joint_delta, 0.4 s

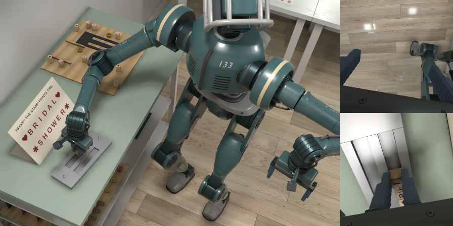R joints 52 36 -52 79 -129 98 25, 530 -280 54, 2 -13 -99, 11 -99 13, 17. L joints -38 84 65 120 100 -115 27, 296 433 302, 0 0 -100, 0 -100 0, 110. Torso joints 379. Base. Camera 1044 499 1456, -50 -35 -79, -63 78 5

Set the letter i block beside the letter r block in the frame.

R492501498502498493503483 B500500500
